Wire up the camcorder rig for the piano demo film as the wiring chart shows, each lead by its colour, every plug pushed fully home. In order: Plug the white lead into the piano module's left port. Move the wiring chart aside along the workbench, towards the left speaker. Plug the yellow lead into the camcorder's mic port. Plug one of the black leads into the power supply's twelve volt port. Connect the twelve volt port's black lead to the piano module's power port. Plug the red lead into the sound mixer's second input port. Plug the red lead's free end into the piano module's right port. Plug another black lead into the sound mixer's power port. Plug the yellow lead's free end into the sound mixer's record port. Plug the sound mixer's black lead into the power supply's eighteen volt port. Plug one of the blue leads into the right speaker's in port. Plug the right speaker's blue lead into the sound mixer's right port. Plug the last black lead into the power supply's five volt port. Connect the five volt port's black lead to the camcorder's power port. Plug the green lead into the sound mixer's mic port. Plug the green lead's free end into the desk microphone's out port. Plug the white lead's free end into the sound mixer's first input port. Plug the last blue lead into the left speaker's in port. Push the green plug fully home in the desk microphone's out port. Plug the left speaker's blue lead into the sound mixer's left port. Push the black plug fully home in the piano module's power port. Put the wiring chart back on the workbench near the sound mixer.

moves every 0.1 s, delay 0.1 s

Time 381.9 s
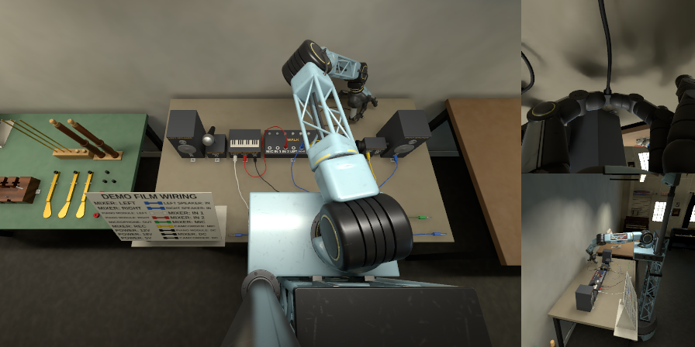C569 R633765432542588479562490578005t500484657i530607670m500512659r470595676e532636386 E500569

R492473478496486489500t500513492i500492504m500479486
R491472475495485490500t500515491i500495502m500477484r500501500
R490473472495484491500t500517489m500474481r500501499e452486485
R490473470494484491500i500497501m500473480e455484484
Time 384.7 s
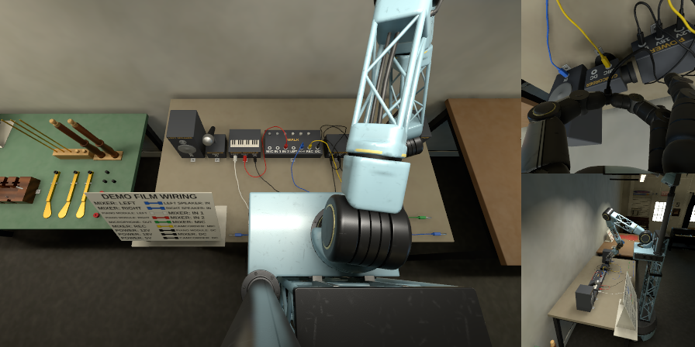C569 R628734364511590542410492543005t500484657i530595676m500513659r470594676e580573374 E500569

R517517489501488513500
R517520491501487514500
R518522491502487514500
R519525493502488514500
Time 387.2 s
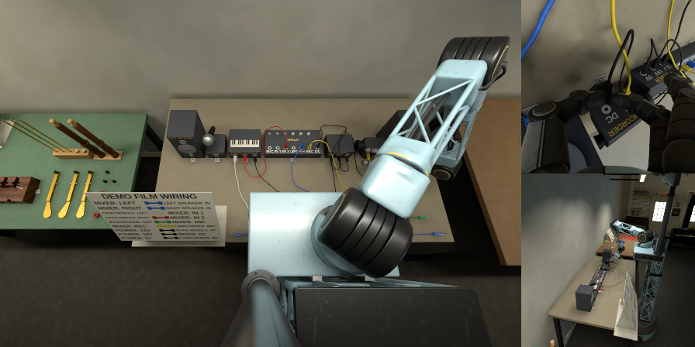C569 R642762366448574542418443499005t500484658i530594676m500512660r470594677e626610362 E500569

R500499509
R500500508t500510494i500501500m500484491
R500500505t500509495m500485492
R500500503t500511494m500483490
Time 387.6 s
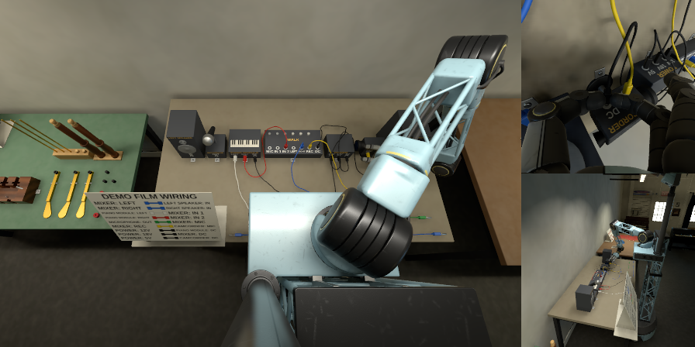C569 R642761369448574542418443499005t500484658i530595676m500512660r470594676e625610362 E500569

Rt500512492m500480487r500501500
Rt500514491m500477485
Rt500516490m500475483
Rt500518488m500471479r500499500
R500500503
R500500505
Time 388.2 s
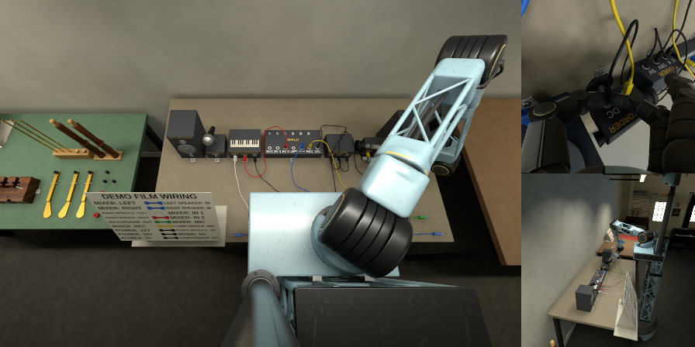C569 R642761369448574543418443499005t500485658i530595676m500513660r470595676e625610363 E500569

R500500506
R500500506
R500500506
hold
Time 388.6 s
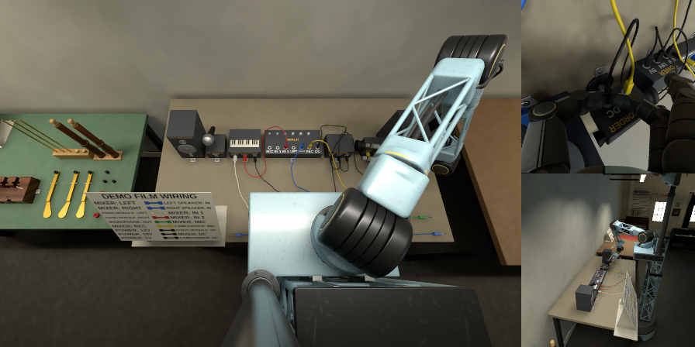C569 R642761370448574542418443499005t500485657i530595676m500513660r470595676e625610363 E500569

hold
R500501507
R499502509
R499502509
R499502507m500472480
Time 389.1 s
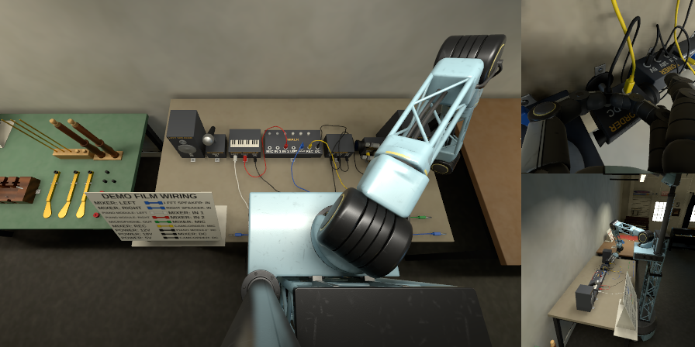C569 R642761371448574543418443499005t500485657i530595676m500513659r470595676e624610363 E500569

hold
R499501506
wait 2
R500501504
R500501502t500514492m500477486
R500501501t500505497m500491496
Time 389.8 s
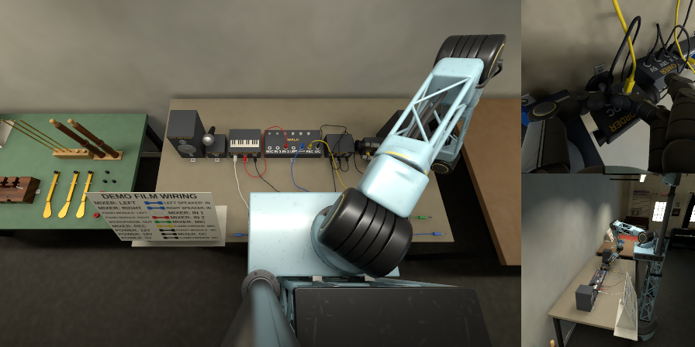C569 R642761371448574543418443499005t500485657i530595676m500513660r470595676e624610363 E500569

Rt500499500m500499500
Rm500501500
Rt500499500
Rt500498500m500501500
Rt500496500m500503500
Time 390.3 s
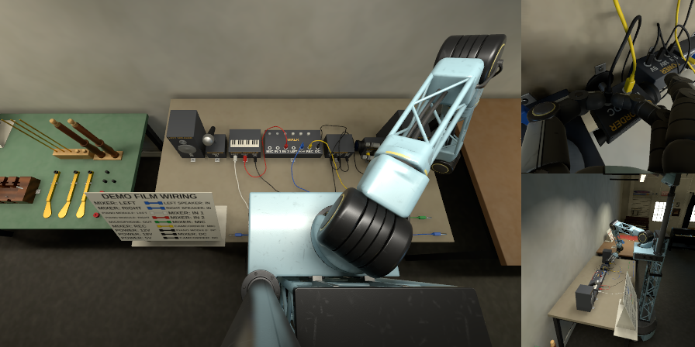C569 R642761371448574543418443499007t500484657i530595676m500514660r470595676e624610363 E500569

Rt500493500i500510495m500506500r500509496
Rt500495500i500517491m500506500r500515492
Rt500498500i500520488m500503500r500524485
R500499500i500516489r500516489
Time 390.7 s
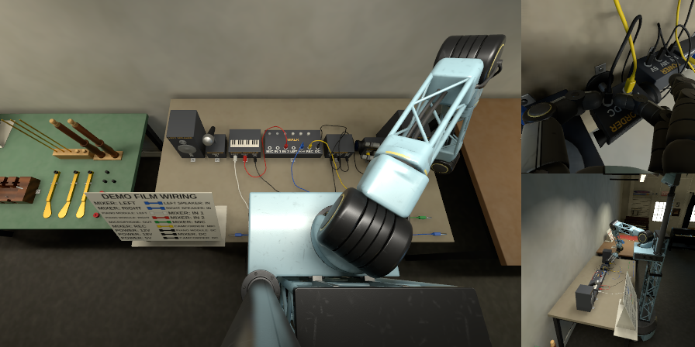C569 R642762371448574543418443499018t500478657i530608670m500520660r470606671e624610363 E500569

R501497498t500500501i500512490r500513490
R503495495i500508493r500507494
R505491491i500505495r500505496
R507486488i500503497
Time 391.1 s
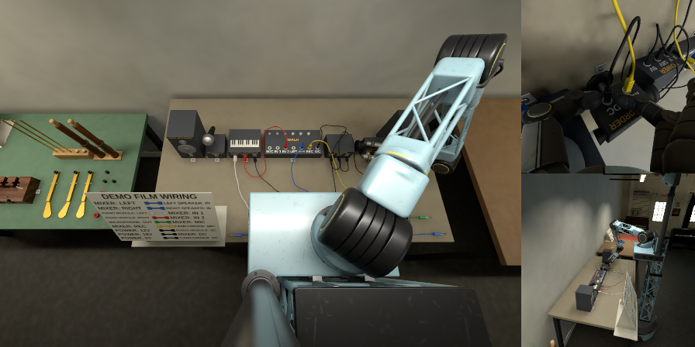C569 R643761370448574543418443499019t500478658i530621660m500520660r470622659e625609363 E500569

R509482484r500501499
R511479482499500499500
R516476481498500498500
R520472482496499496500
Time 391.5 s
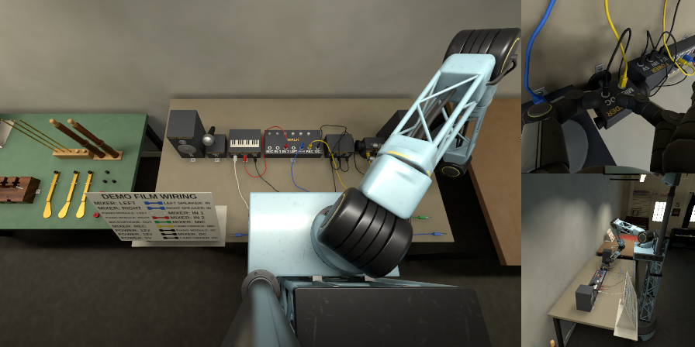C569 R646753364449575542417444500019t500478658i530624657m500520660r470624657e626603360 E500569

R523469481495499494500
R525466483494500493500
R524468484493500493500
R521473487494500494500
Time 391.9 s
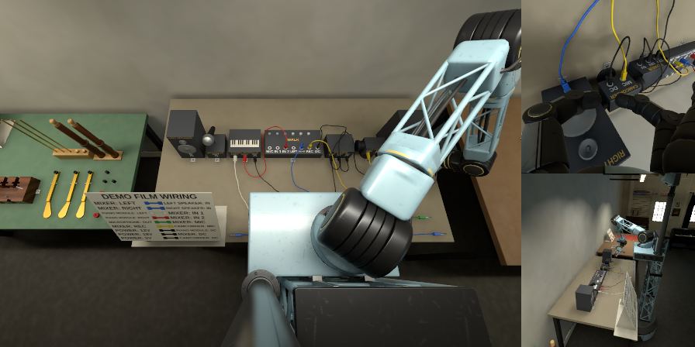C569 R658738355456582536412452504019t500478658i530624657m500520660r470624657e622589359 E500569

R515481491496500495500e490488503
R510488494497500497500
R504495497
hold
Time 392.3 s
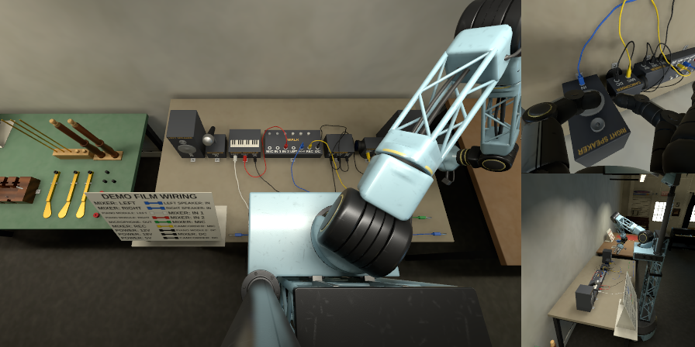C569 R664731351462587532410458506019t500478658i530624657m500520660r470624657e619585360 E500569

hold
hold
Rt500498503m500502503
Rt500483514m500517513
Rt500459521m500542520
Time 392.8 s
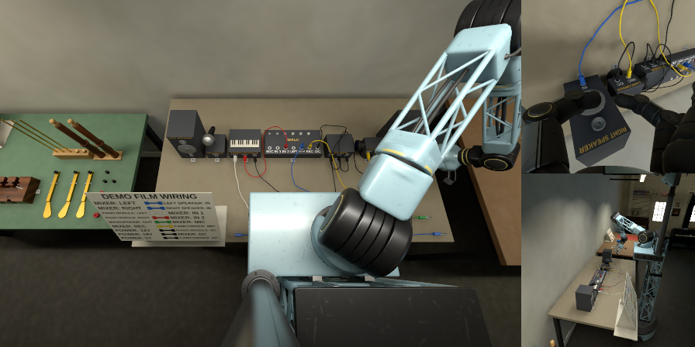C569 R664731351461587531410458506022t500476660i530624657m500522662r470624657e619585360 E500569

Rt500443516m500557515
Rt500450505m500549504
Rt500466496m500529497
Rt500483495
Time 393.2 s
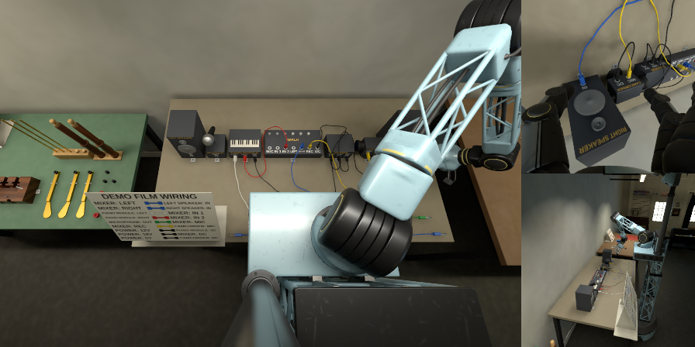C569 R664731351461587531410458506140t500419680i530624657m500583680r470624657e619585360 E500569

hold
Rt500497499
R500498499t500502500m500497500
R501495499t500506500m500493500
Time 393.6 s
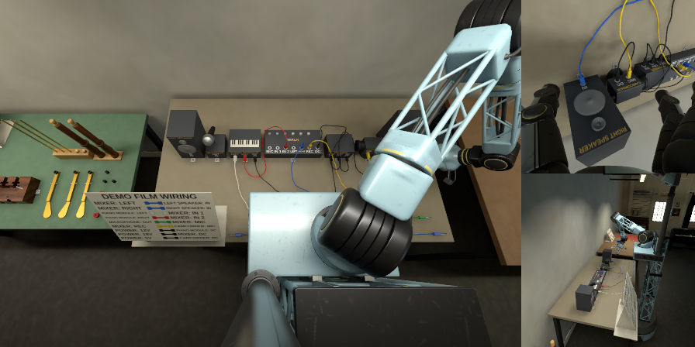C569 R664731351461587531410458506152t500408676i530624657m500589678r470624657e619585360 E500569

R503493498502502499500t500509500m500490500
R504491496504504498500t500510500m500490500
R504491494506507497500t500510500m500490500
R505492494508510496500t500508500m500490500
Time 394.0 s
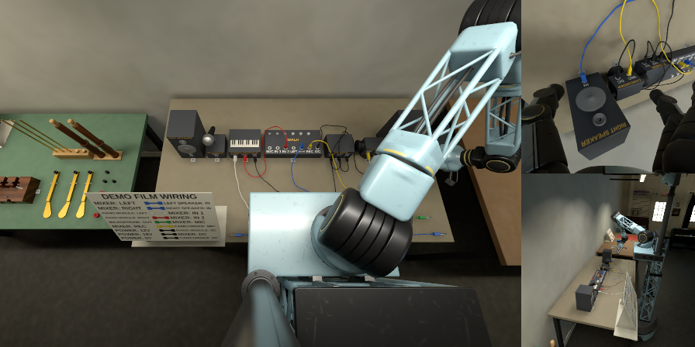C569 R665729350464586535409459508137t500418676i530624657m500578678r470624657e620582358 E500569

R505496494510513496500t500506499m500490499
R505500493511514497500t500506499m500489499
R506503492511515498500t500507499m500489500
R507504493511515498500t500508500m500489501
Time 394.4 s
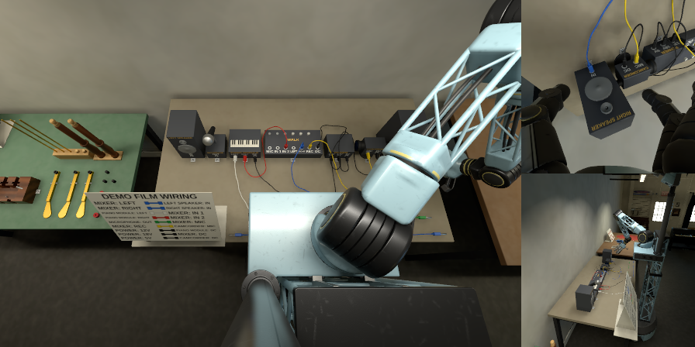C569 R667727347478581554410462520112t500428676i530624657m500564678r470624657e628578350 E500569

R507506493510515499500t500508500m500489501
R507508492509516500500t500509500m500489500
R508509491509517500500t500509500m500489500
R510510491508517500500t500509500m500489500
